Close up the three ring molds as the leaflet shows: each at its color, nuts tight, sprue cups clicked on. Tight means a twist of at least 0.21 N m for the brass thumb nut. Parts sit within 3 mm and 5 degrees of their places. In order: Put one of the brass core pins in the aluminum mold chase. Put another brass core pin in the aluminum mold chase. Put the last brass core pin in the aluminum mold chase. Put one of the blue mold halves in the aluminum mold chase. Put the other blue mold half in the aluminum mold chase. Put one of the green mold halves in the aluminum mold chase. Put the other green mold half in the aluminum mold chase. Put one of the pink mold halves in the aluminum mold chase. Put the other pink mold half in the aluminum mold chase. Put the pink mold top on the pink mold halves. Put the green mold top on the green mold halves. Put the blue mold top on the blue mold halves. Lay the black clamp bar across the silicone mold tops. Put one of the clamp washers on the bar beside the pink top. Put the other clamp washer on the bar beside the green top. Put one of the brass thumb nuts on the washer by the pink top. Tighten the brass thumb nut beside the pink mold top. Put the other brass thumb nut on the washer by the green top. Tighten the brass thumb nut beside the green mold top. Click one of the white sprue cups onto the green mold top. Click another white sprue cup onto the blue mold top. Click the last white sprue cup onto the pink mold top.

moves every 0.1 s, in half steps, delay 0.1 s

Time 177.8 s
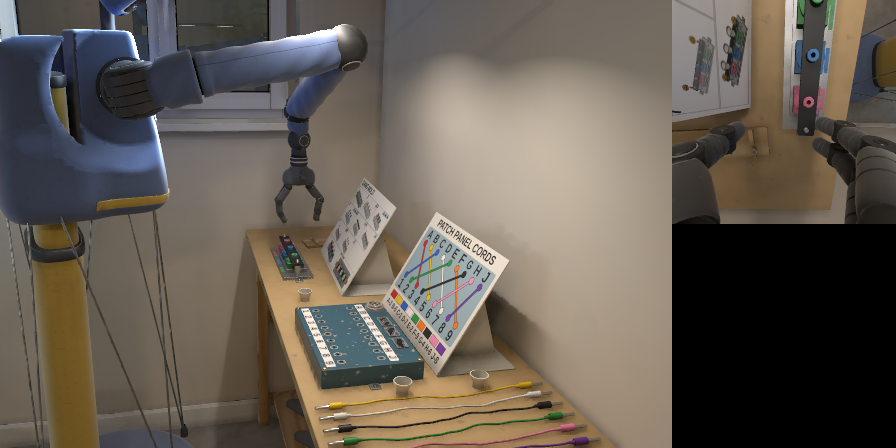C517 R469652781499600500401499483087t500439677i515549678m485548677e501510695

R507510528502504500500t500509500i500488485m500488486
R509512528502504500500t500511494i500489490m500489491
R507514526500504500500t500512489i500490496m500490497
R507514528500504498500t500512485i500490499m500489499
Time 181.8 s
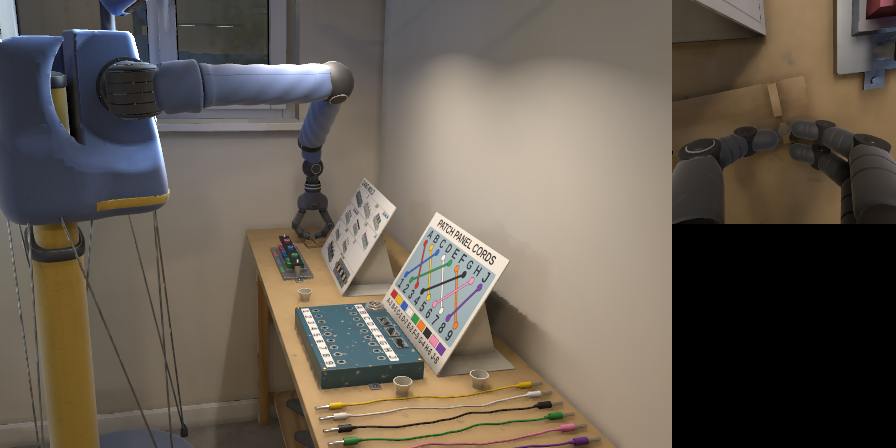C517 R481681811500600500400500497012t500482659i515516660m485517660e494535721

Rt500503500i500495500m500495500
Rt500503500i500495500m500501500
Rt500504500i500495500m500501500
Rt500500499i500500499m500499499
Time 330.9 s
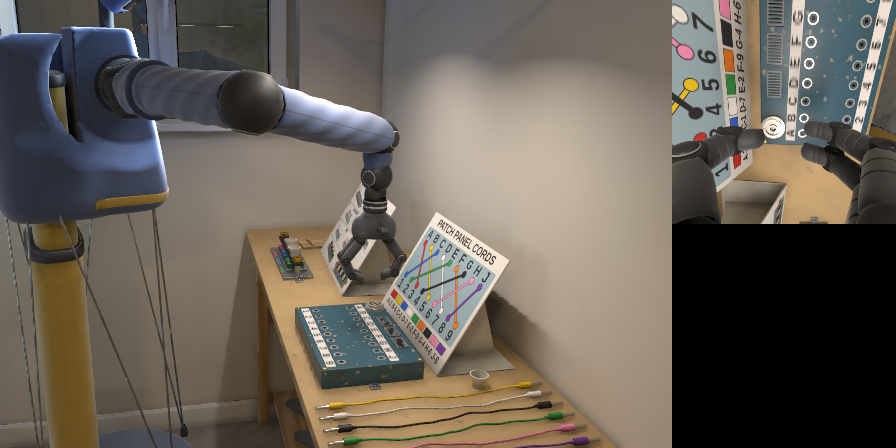C517 R522650621499600501402499482044t500466659i515532660m485532660e452534546

R555488380
R557488380
R555490382498502498500
R555490384
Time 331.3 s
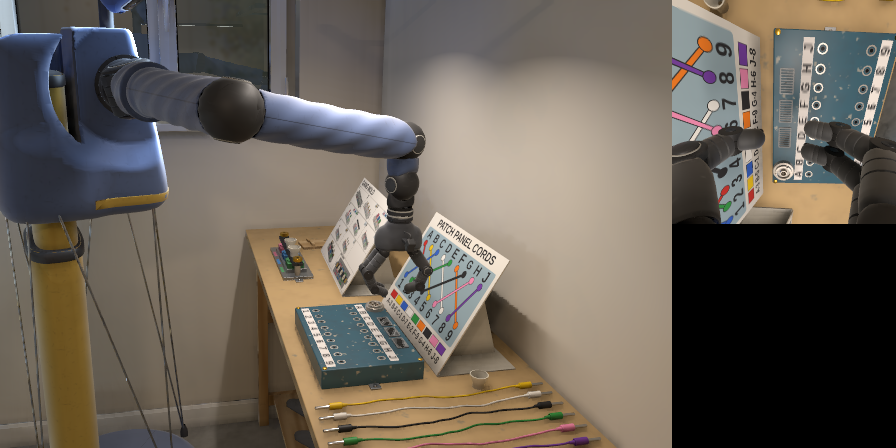C517 R534649595499600501402499482044t500466659i515532660m485532660e445537541

R555490382
R557492388e518492513
R555498398498502498500
R560512420
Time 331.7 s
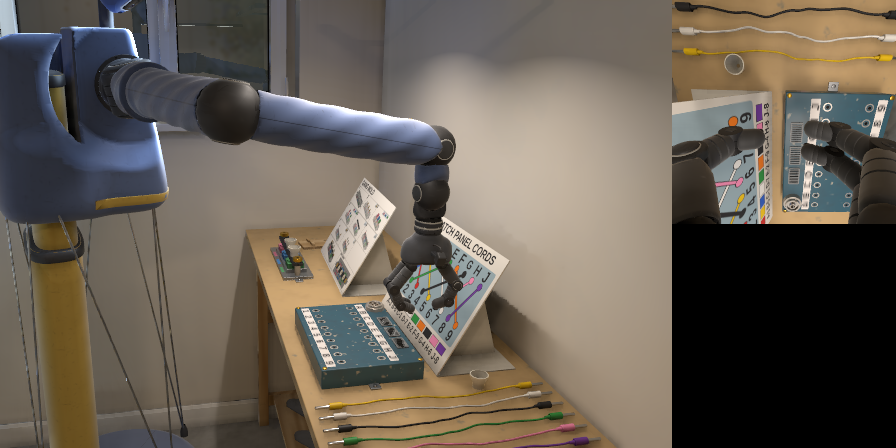C517 R546648569499600501401499483044t500466659i515532660m485532660e445537541

R562530442
R565546466
R568558482e584494570
R564562496
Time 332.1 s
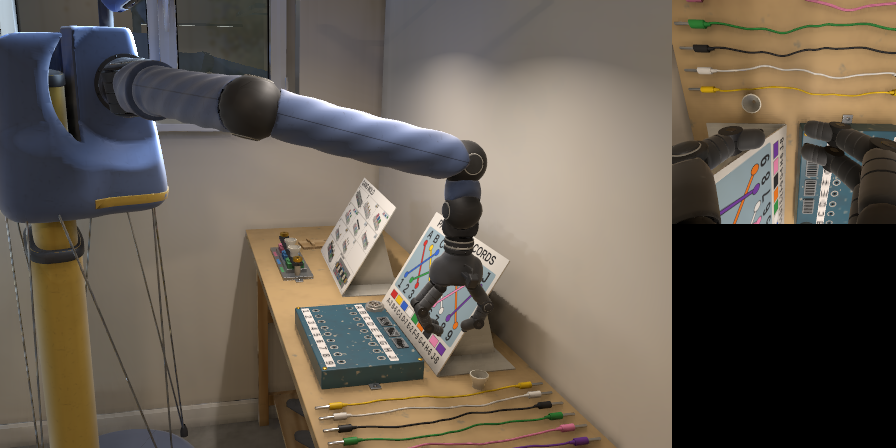C517 R557653555499600501401499484044t500466659i515532660m485532660e455536549

R558556504
R542550507
R532540507e549542551
R520530507
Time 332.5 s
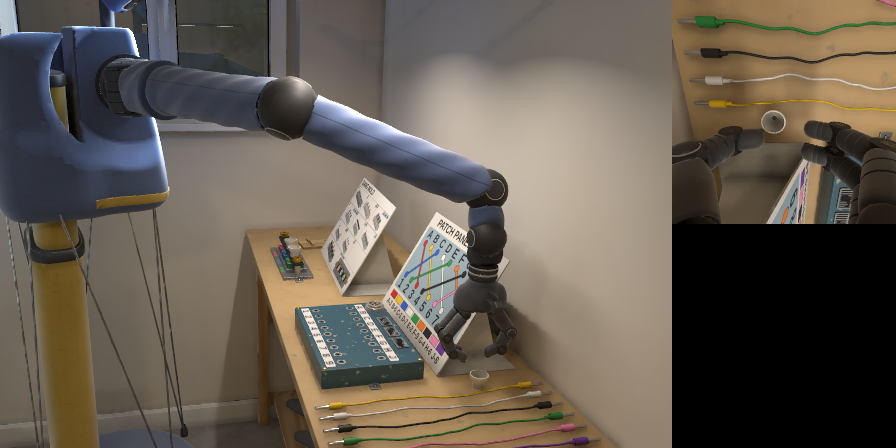C517 R571668553499600501401499484044t500466659i515532660m485532660e470538562

R508524506
R502512506
R498506504
hold
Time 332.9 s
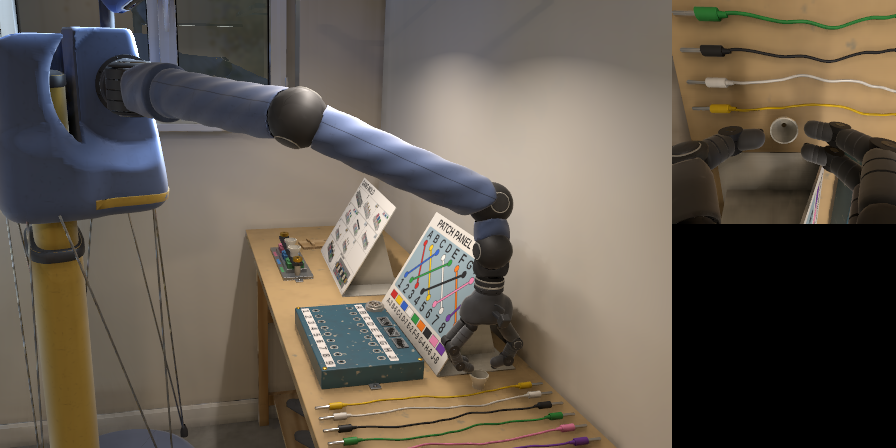C517 R575674554499600500401499484044t500466659i515532660m485532660e473542566

R498498502
hold
hold
hold
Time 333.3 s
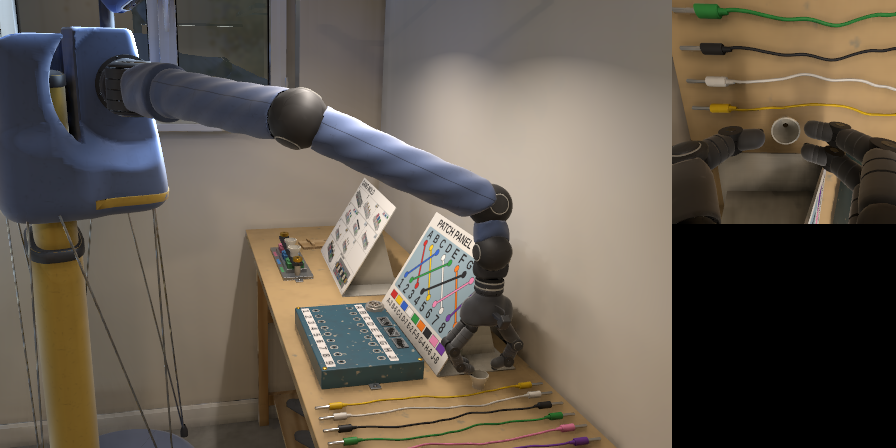C517 R575674554500600500401500484044t500466659i515532660m485532660e474543566

hold
R494494502
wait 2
R496494500
hold
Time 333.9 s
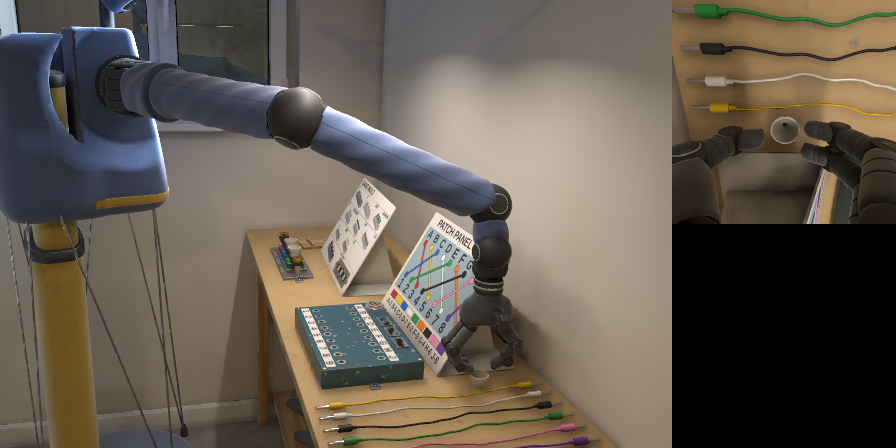C517 R575674554500600500401500484044t500466659i515532660m485532660e473542566

hold
R496504500
R496512500
R496518500
R496518500
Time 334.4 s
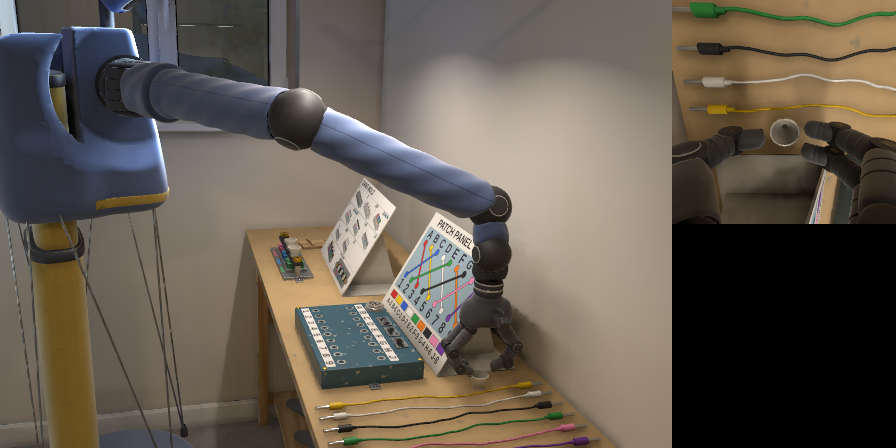C517 R575676554500600500401500484044t500466659i515532660m485532660e474543567

R496516502
R496510502
hold
hold
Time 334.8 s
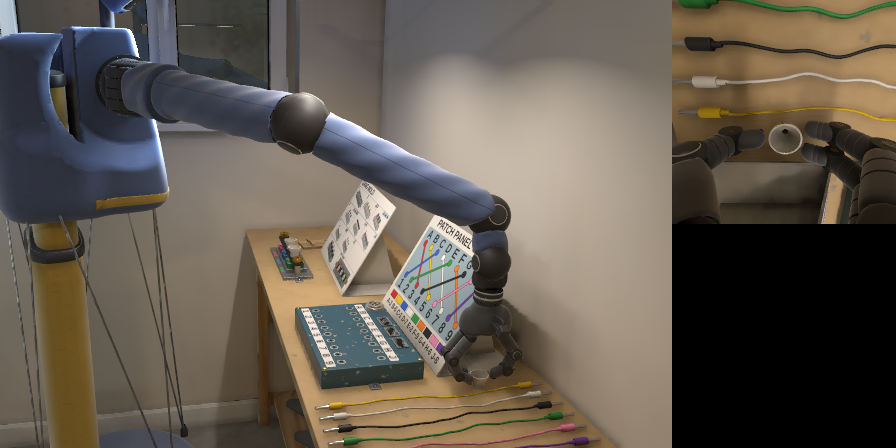C517 R575680554500600500401500484044t500466659i515532660m485532660e475545568

Rt500505500i500496500m500496500
Rt500506500i500489500m500490500
Rm500494500
Rt500504500i500495500m500495500
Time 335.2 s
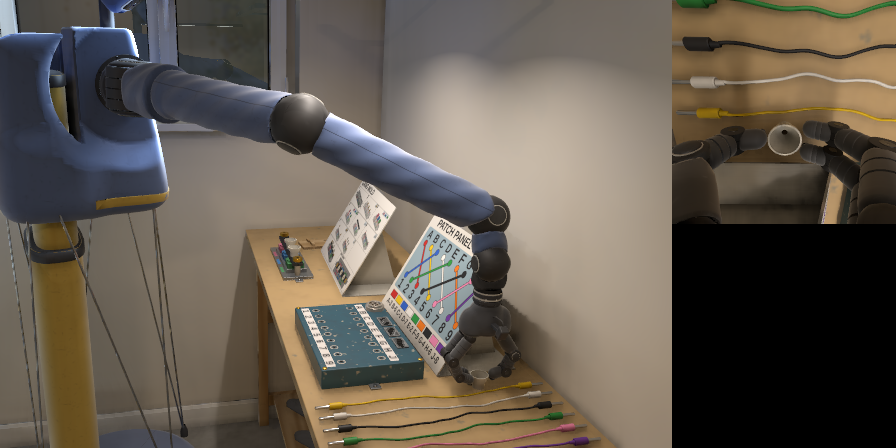C517 R575680554500600500401500484037t500470659i515529660m485529660e475545568

Rt500500499i500500499m500499499
Rt500504497i500497498m500496498
Rt500506496i500495497m500494497
hold
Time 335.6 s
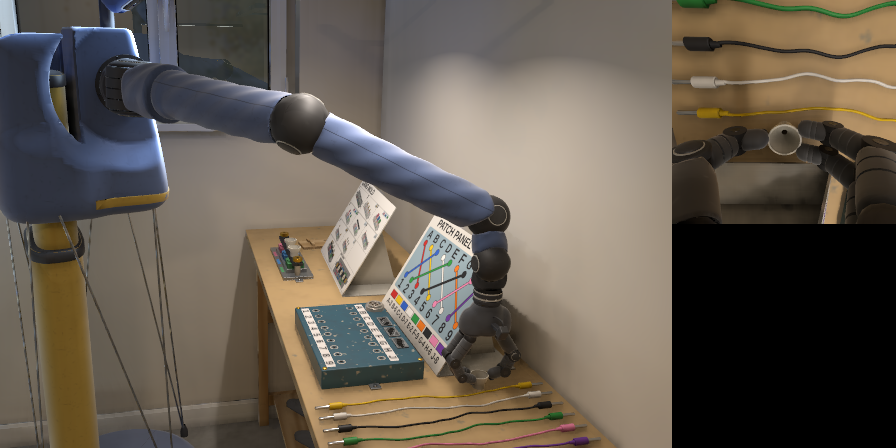C517 R575680554500600500401500484032t500471658i515525660m485525660e475545568

R496496502t500507498i500493498m500493498
Rm500493498
Rt500507498m500492498
R496494500t500508498
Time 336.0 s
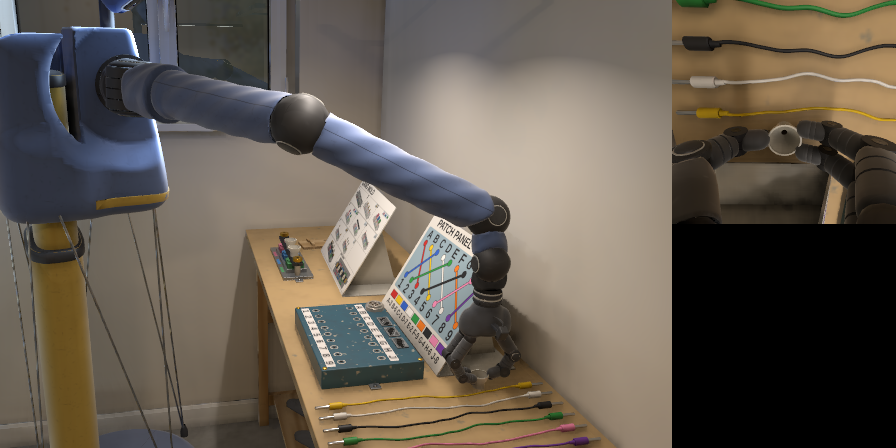C517 R575680554500600500401500484030t500472657i515523659m485524659e475545568

R496484500t500509497i500493498
R496470500
R488456500m500492497
R480448501i500493497
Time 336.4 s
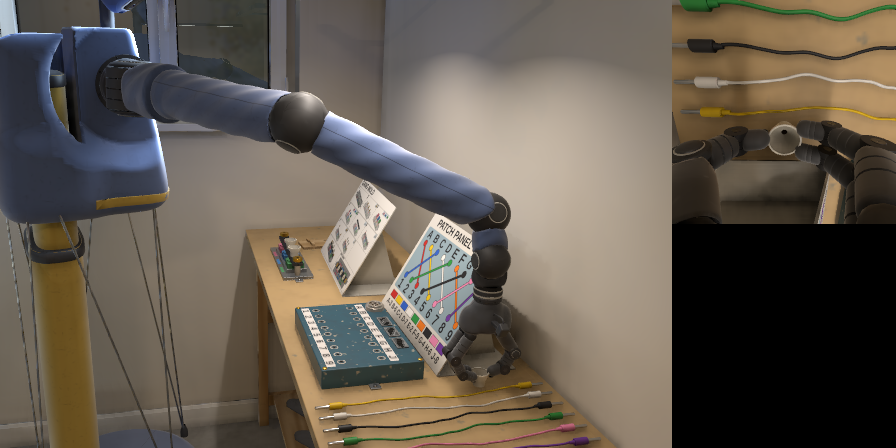C517 R575678554500600500401500484029t500472658i515523660m485524660e474544567

R460442497
R444438496t500510496i500492496m500491496
R432436496
R428434502
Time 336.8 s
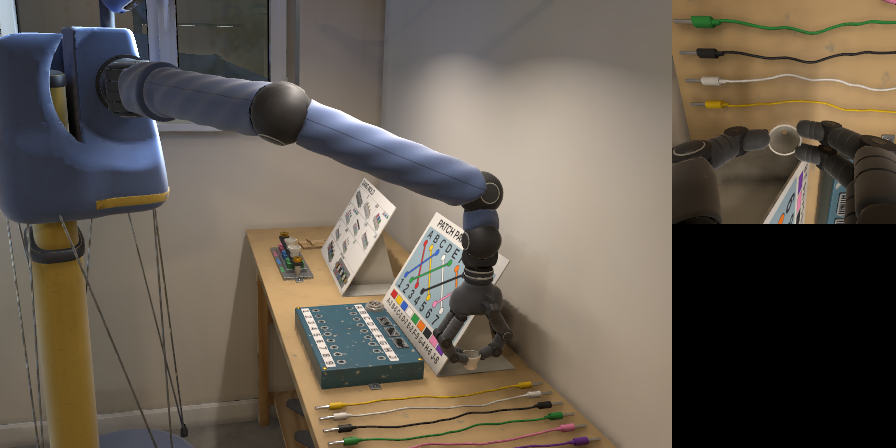C517 R568666553501600500401501484029t500472658i515523660m485524660e464539556

R428442518i500492497
R433452538
R432462568
R430470592
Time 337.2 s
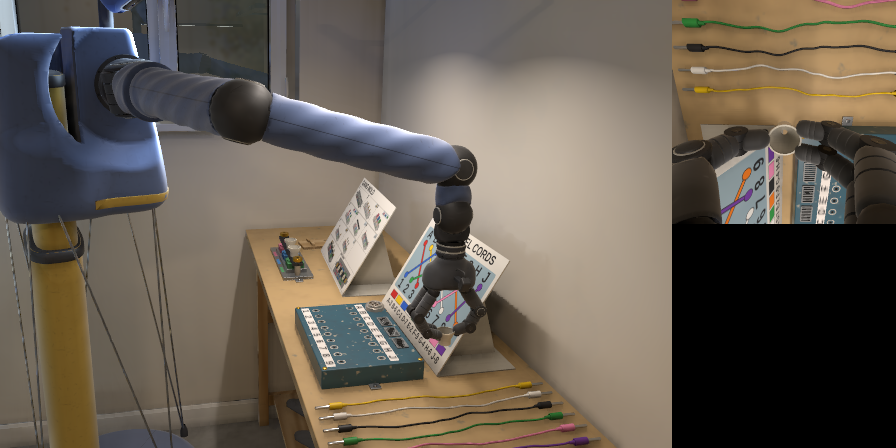C517 R553654557501600500401501484029t500472658i515523659m485524660e448538543

R433482610500498504500
R437490622
R443496628
R446498628
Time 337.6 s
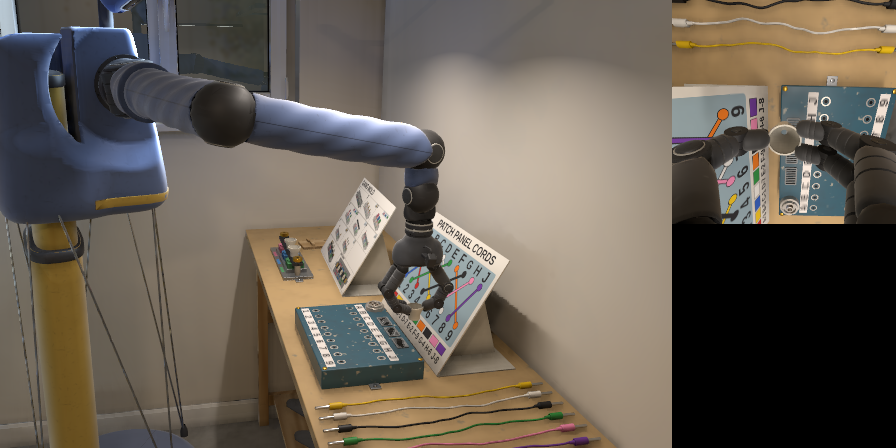C517 R539650579501600499401500483029t500472658i515523660m485524660e442538539

R446498628e524492515
R444496630502498502500
R444496632
R444498630
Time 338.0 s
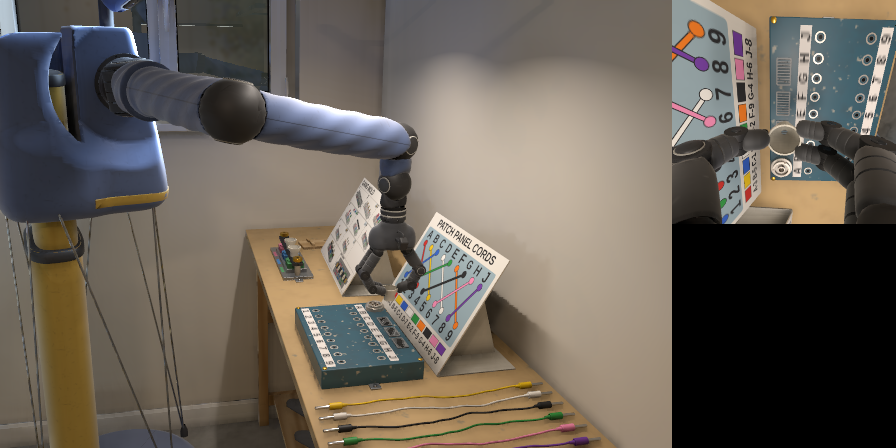C517 R528650606500600499401500483029t500472658i515523660m485524660e446537542

R444498628
R444498630
R446498628502498502500
R444498630
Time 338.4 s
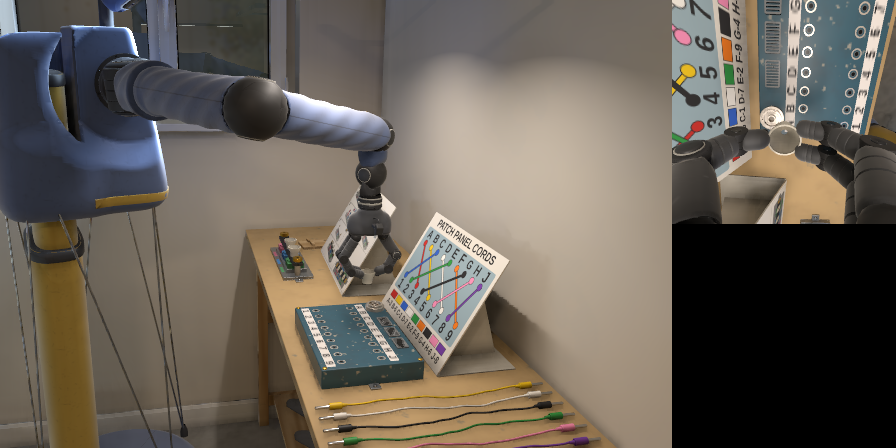C517 R517650633500600499402500483029t500472658i515523660m485524660e457537550

R444496632
R444498628
R446496630502498502500
R444498628
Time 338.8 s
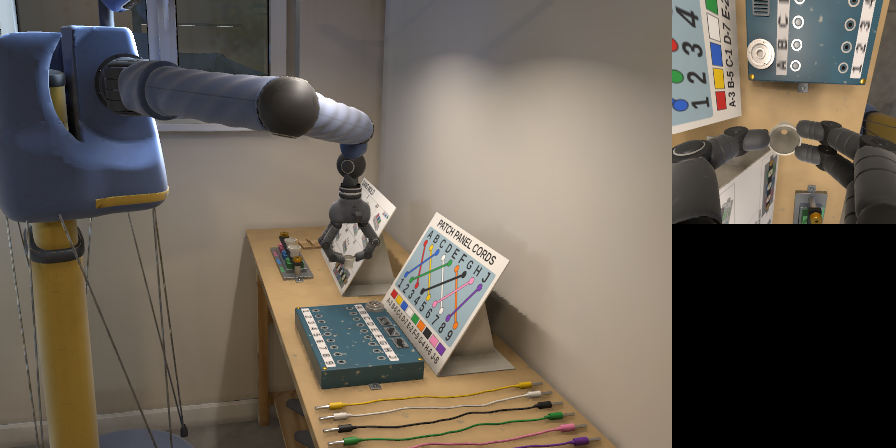C517 R506649660500600499402500482029t500472658i515523660m485524660e472537564

R444498628
R446496626
R445496624
R445496624502498502500
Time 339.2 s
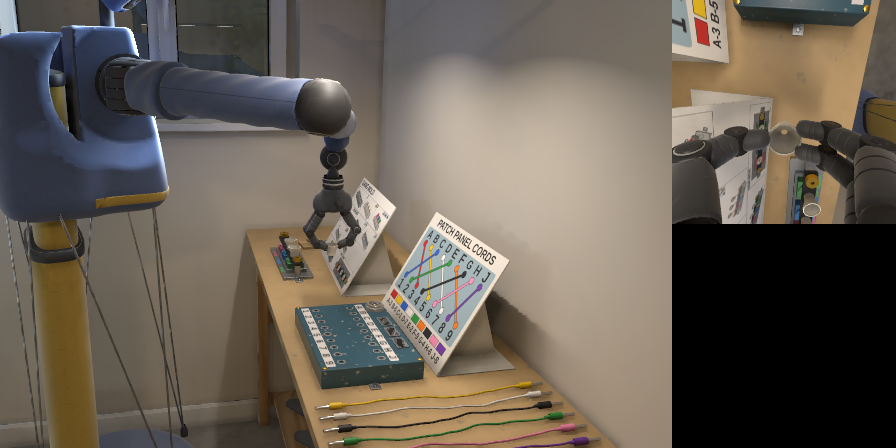C517 R495650688499600499402499481029t500472658i515523660m485524660e488539585

R444496628
R443498626
R446498626
R446500626
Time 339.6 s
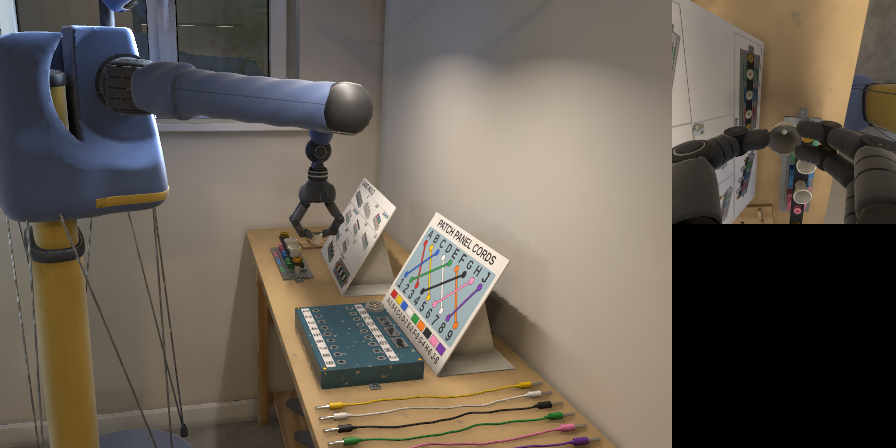C517 R485649712499600500402499480029t500472658i515523660m485524660e501542613

R443506624500498500500
R441514624
R443520620
R447526612
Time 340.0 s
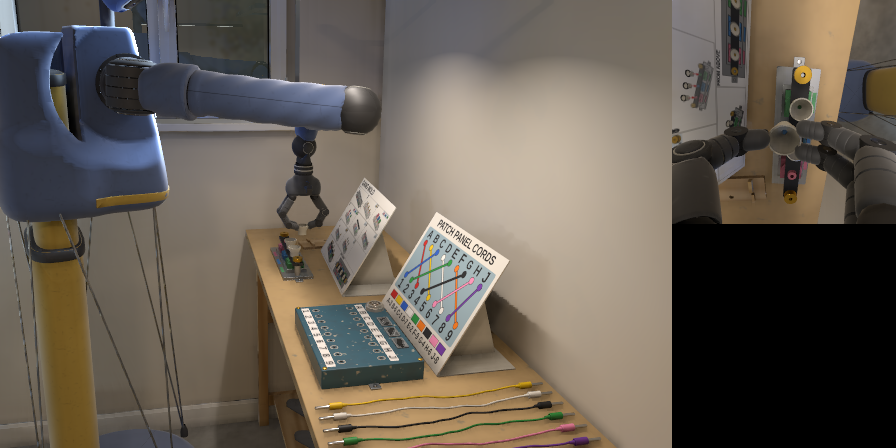C517 R472651742498600499402498480029t500472658i515523660m485524660e507547644

R455526595
R462524579
R470518561e499364600
R475518547e495328600
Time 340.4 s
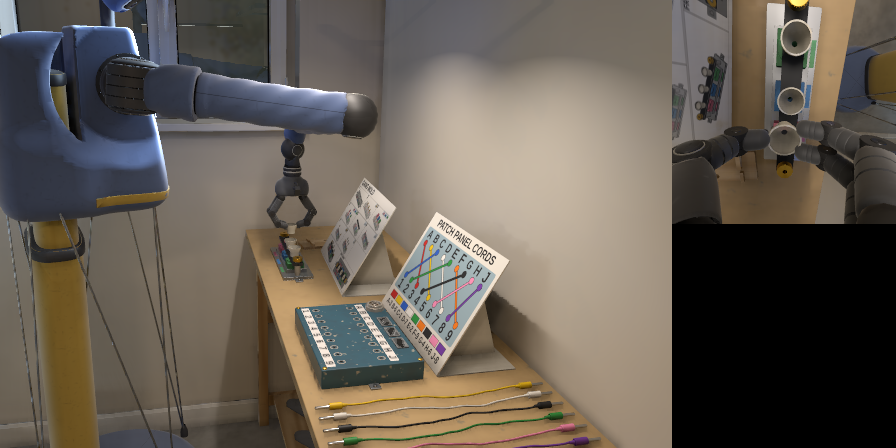C517 R463657763498600499402498480029t500472658i515523660m485524660e507553669

R485514534502500500500
R491514522
R496512506
R500508498
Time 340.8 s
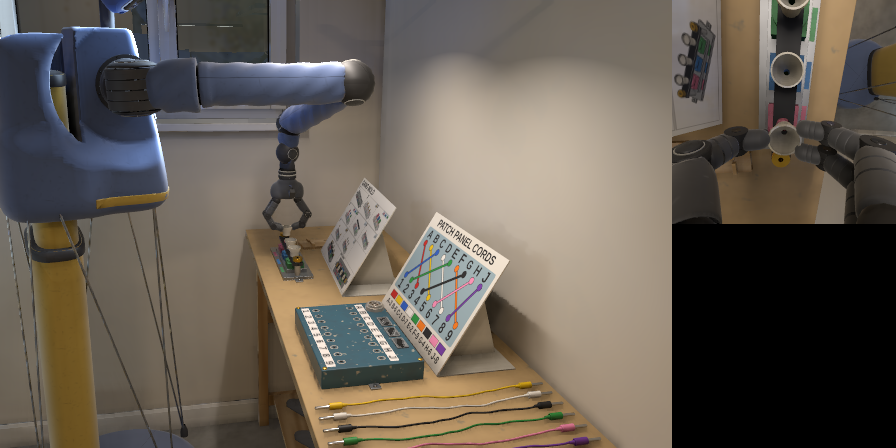C517 R459661771498600499402498479029t500472658i515523660m485524660e506533685

hold
hold
hold
hold
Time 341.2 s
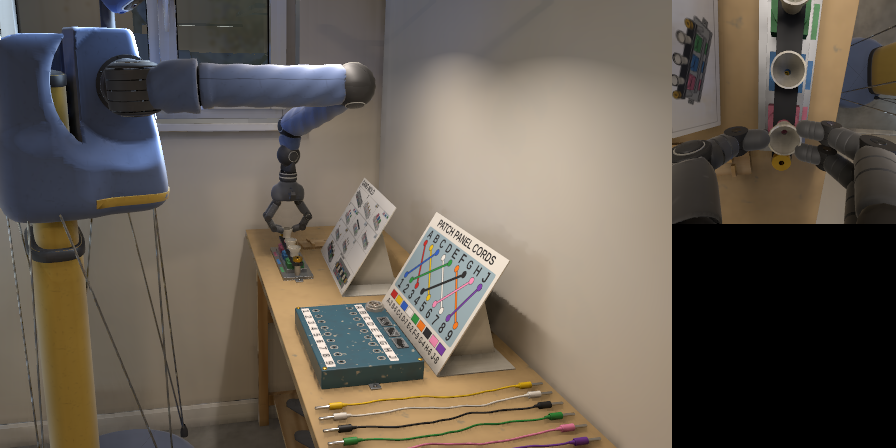C517 R459663770498600500402498479029t500472658i515523660m485524660e506534684

R496498502
R498500500
R498502500
hold
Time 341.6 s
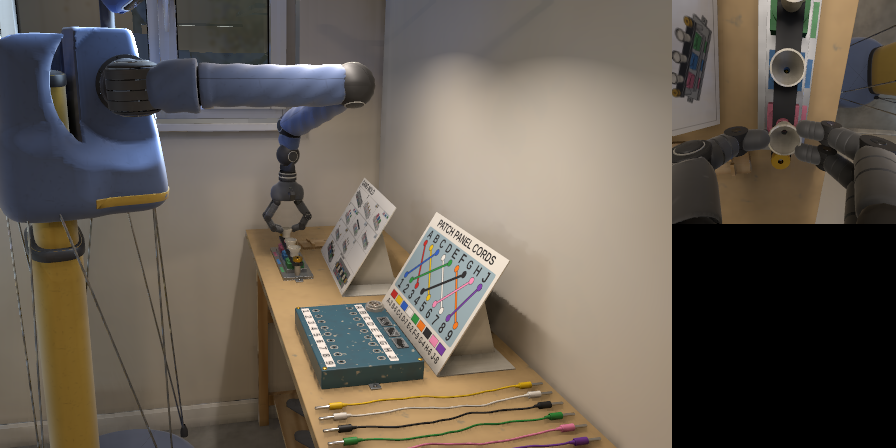C517 R459663771498600500402498479029t500472658i515523660m485524660e506534684

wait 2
R498498502
R498502502
R498504500
R498504500
